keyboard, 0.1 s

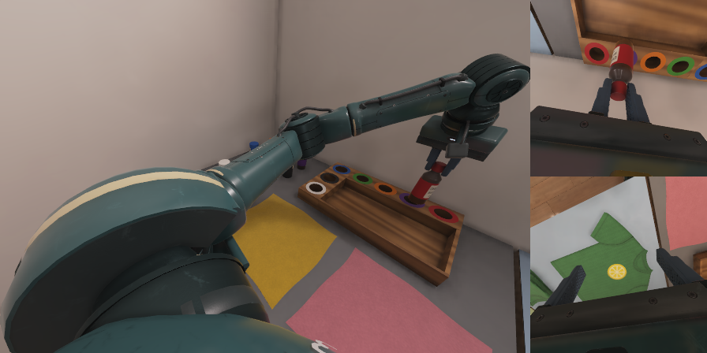R 390 161 -148, 0 100 0, -56 0 83, 110. L 421 232 362, 32 92 22, -59 1 81, 22. Base. Camera 422, 0 58 81, 100 0 0

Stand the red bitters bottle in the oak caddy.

L> d21 f5 s4 e1 x6
